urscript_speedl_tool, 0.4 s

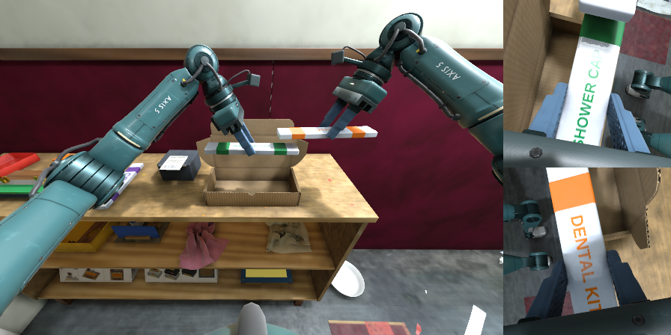R 196 163 409, -46 89 -2, -3 1 100, 43. L -4 205 402, 48 88 1, 1 0 -100, 43. Base. Head 0 34. Camera 401, 0 56 83, 100 0 0

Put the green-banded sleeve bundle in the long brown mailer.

speedl(in_tool([-0.037, -0.001, 0.074, 0.00, 0.00, 0.00]), a=5) # right
rq_move(178) # right
speedl(in_tool([-0.040, 0.000, 0.074, 0.00, 0.00, 0.00]), a=5) # left
rq_move(178) # left
set_base([0.000, 0.000, 0.000])
set_head([0.00, 0.00])
